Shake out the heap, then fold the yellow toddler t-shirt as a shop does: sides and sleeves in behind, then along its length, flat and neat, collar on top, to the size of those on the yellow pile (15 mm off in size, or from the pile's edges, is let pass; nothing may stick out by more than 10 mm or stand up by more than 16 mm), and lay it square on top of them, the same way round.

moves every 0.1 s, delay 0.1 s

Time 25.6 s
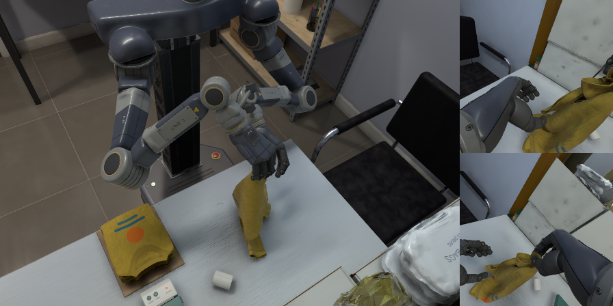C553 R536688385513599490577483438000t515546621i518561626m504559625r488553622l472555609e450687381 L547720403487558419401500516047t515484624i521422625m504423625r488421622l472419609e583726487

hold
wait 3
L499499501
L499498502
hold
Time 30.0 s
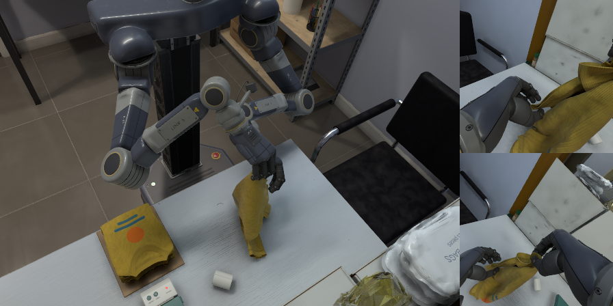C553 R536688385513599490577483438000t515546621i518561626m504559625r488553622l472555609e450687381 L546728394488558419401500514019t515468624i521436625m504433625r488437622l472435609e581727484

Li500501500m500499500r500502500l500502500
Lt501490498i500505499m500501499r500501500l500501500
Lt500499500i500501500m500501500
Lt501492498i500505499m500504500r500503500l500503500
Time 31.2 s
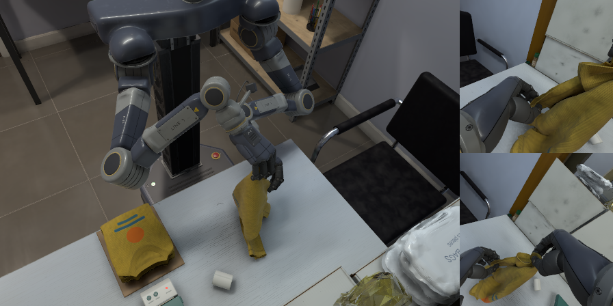C553 R536688385513599490577483438000t515546621i518561626m504559625r488553622l472555609e450687381 L546728394488558419401500514000t516457621i520443624m504441623r488442622l472440609e581727484

Lt503479489i499516494m500504499r500502500l500502500
Lm500503500r500502500l500502500
Lt503479489i498517493m501504499r500502500
Li499518493r500502500l500502500
hold
Lt503478489m500504499
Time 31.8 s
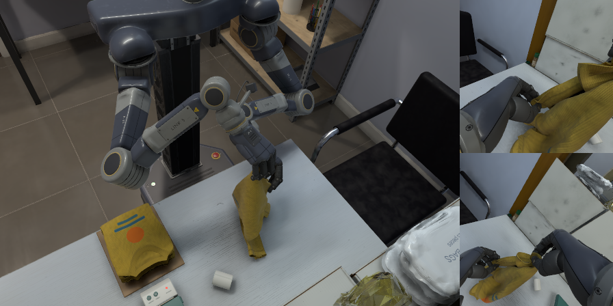C553 R536688385513599490577483438000t515546621i518561626m504559625r488553622l472555609e450687381 L546728394488558419401500514000t516454621i522442625m505444623r488446622l472444609e581727484

Li498518493r500501500
Li498519492m500505498l500501500
Lt503478488r500501500
Lr500501500l500501500
Lm500505498
Lt502478488
Li496520492
hold
R499498501 L501498501500501500500t503477488l500501500
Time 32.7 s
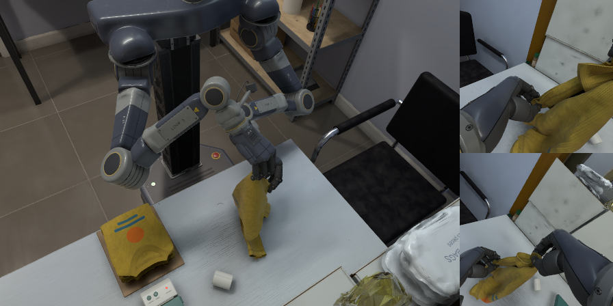C553 R536688385513599490577483438000t515546621i518561626m504559625r488553622l472555609e450687381 L546728394488558419401500514000t516454621i521442626m504446623r488448622l472446609e581727484

R499497501500500499500 L503496502500502499500m500505498r500501500e507495501
R498496501500501498500 L505493504501503497500i500521491
R498495501500502498500 L505492504501503497500m501505498
R498494500500502498500i502479492m500490496 L506491504501503497500t505476487r500501500
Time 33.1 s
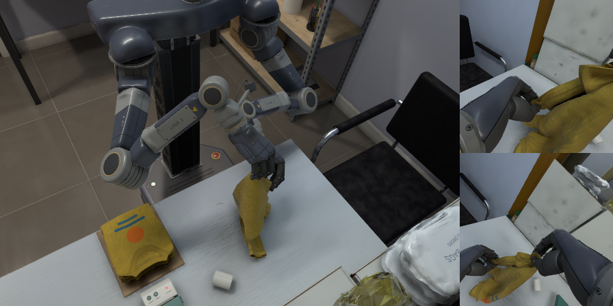C553 R535687385515598490576482438000t515546621i518561626m504559625r488553622l472555609e449688381 L547726395487559420402503518000t513454621i516441626m503446623r488448622l472446609e583725485

R498494500499502498500 L507490504501503497500l501501500
R498494500499502498500 L507489505502504496500
R498493500500502497500t503523488r500499499l500499500 L507488505502504496500
R497493500501502497500 L508486505502504496500
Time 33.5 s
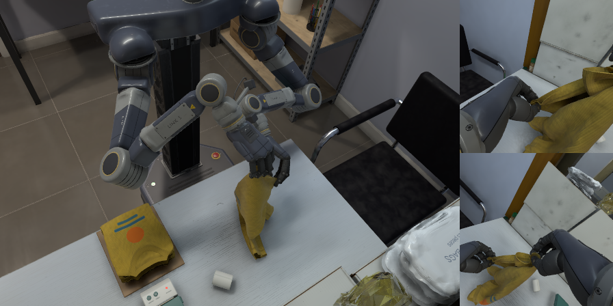C553 R535684384518598489574479436000t515546621i524558625m503559625r488553622l472555609e449687381 L550721396486561422403508523000t514454622i517442626m504446624r488449622l473447609e587723487

R497492500500502497500m501489495 L508485505502505495500e513488504
R497492500500502497500 L508485505502505495500e514486504
R497492500500502497500 L508483505502505495500e513487503
R497492500500503496500 L508482505502506495500e513487504
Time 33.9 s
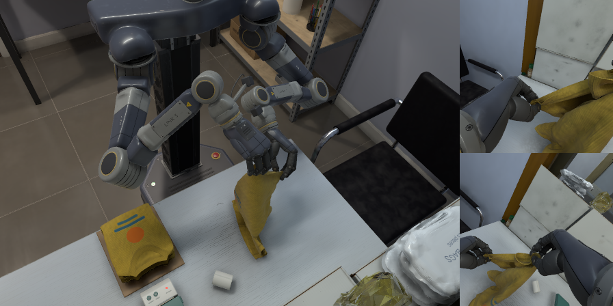C553 R534681384522597489570476433000t515546621i524557625m503559626r488552621l472554609e448687381 L554715398485565425406513531000t514454622i517442626m504446624r488449622l473447609e592718488

R496491500500503496500 L509481505502506494500e513486505
R496490500500502497500 L509480504502506494500e512485504
R497490500500502497500 L507479504502506495500e512484503
R497491500500503496500 L507478504502506495500e512483502
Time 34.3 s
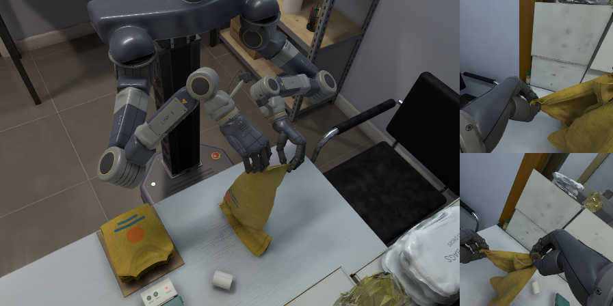C553 R533677383527596488566472430000t514546621i524557625m503559626r488552621l472554609e448687381 L558707400484569429410520540000t514454622i517442626m504446624r488449622l473447609e597712490

R496491499500503496500 L508477504502506494500e512482503
R496490499500503496500 L507477504502506494500e510482502
R496490500500503496500 L506476504502506494500e510481501
R497491500500503496500 L505476503502506494500e510480501
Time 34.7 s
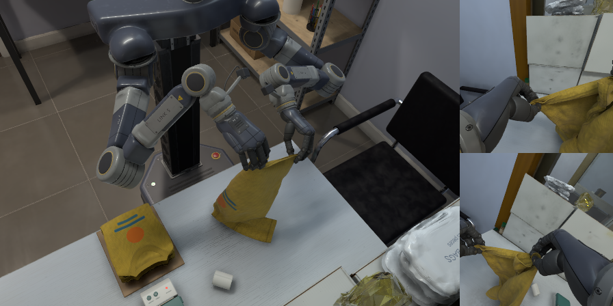C553 R532673382532594487561469428000t514546621i524557625m503559626r488552621l472554609e447686381 L561697402484572433417526549000t514454622i517442626m504446624r488449622l473447609e603704491

R497491499500503496500 L505476503502506494500
R496491500500503497500 L504476503502506494500
R496491500500503497500 L503476502502506495500
R497491500500502496500m502489495 L503476501502505495500
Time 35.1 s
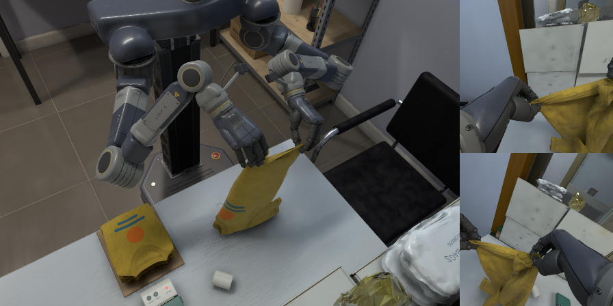C553 R530670382537592485556466425000t514547621i524557625m503559626r488552621l472554609e447685381 L563687403484576437424532557000t514454622i517442626m504446624r488449622l473447609e606695491

R497491500500502496500r500499500 L503476501502505495500e506479499
R496492500500503497500 L501477501502506495500e506478501
R496492500500503497500 L501477502502505495500e505481500
R497492500500502497500 L501478502502505495500
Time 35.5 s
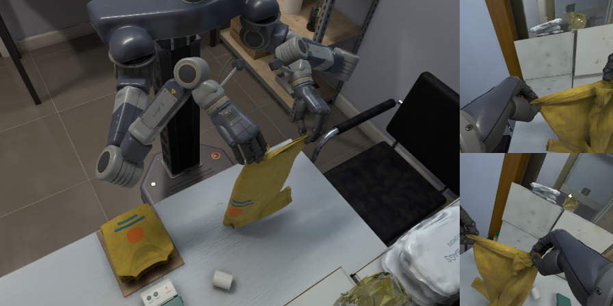C553 R530666381541590484551463423000t514547621i524557625m504559626r488551621l472554609e447685381 L565677403485579441432535565000t514454622i517442626m504446624r488449622l473447609e609686491

R497493499500502497500 L500480500501505496500
R497494499500502498500 L500481500501504496500
R497494500500502498500 L500482500501503496500
R497494501500502498500 L499484500501503496500
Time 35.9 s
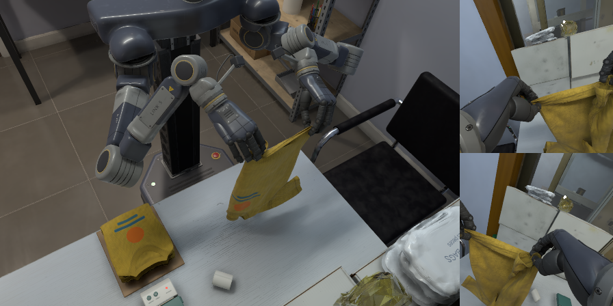C553 R529663381544588483547461421000t514547621i524557625m504559626r488551621l472554609e447684381 L565668403487582444439537570000t515454622i517442626m504446623r488449622l473447609e610679489

R498494501500501498500 L499485500501504497500
R498495500500501498500 L499486500501503497500
R498496500500501498500 L498488500501503497500
R498497500500501499500 L498491501
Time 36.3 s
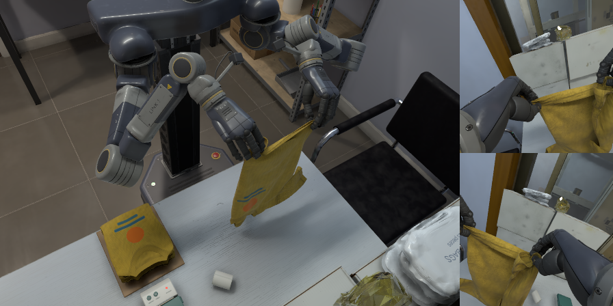C553 R528661380547587482544460420000t514547621i524557625m504559626r488551621l472554609e447684380 L565662403488584447444539573000t515454622i517442625m504446623r488449622l473447609e610674488

Le501496502
Re499498500 L500499501
hold
hold
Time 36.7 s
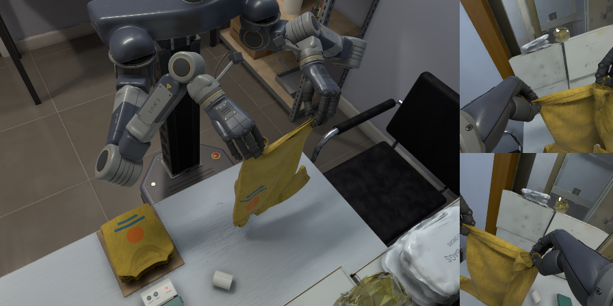C553 R528660380547586482544460420000t514547621i524557625m504559626r488551621l472554609e447683380 L565660403488584447446539574000t515454622i517442625m504446623r488449622l473447609e610671488

hold
hold
hold
hold
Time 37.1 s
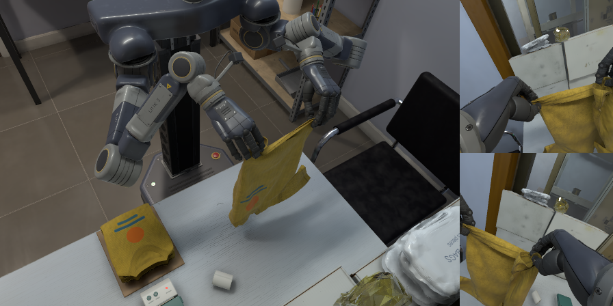C553 R528660380547586482544460420000t514547621i524557625m504559626r488551621l472554609e446683380 L565661403488584447446539574000t515454622i517442625m504446623r488449622l473447609e610672488

hold
hold
hold
hold
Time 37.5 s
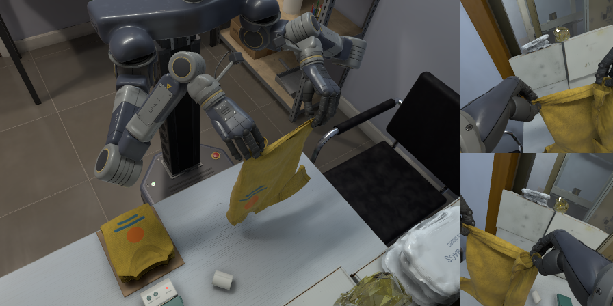C553 R528661380547586482544460420000t514547621i524557625m504559626r488551621l472554609e446683380 L565661403488584447446539574000t515454622i517442625m504446623r488449622l473447609e610672488

hold
hold
hold
hold
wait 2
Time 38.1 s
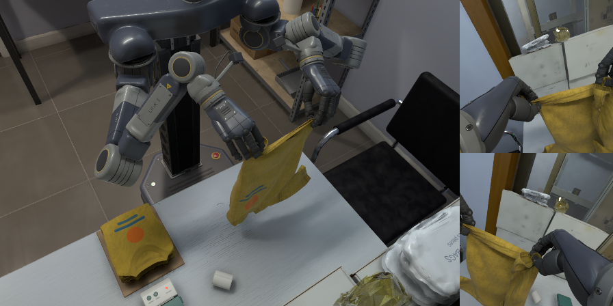C553 R528661380547586482544460420000t514547621i524557625m504559626r488551621l472554609e446683380 L565661403488584447446539574000t515454622i517442625m504446623r488449622l473447609e610672488

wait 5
R501506502502500498500
R503513503504501496500
R503518503506501495500
R502520503507500495500
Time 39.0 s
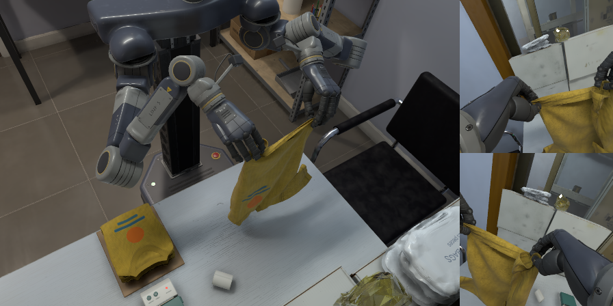C553 R529663381550586485542461418000t514547621i524557625m504559626r488551621l472554609e446687381 L565661403488584447446539574000t515454622i517442625m504446623r488449622l473447609e610672488

R503523503508500494500e493528509
R505525504509500493500
R507526505509501493500
R509526506509501493500
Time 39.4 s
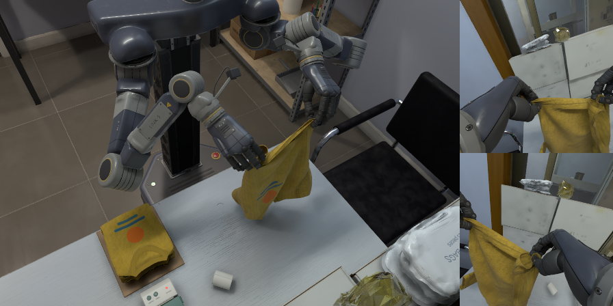C553 R531674382557582495539468414000t514547621i524557625m504559626r488551621l472554609e444699385 L565661403488584447446539574000t515454622i517442625m504446623r488449622l473447609e610672488

R511526507510501493500
R512525509510500492500
R513522510509500492500
R514520510509501493500
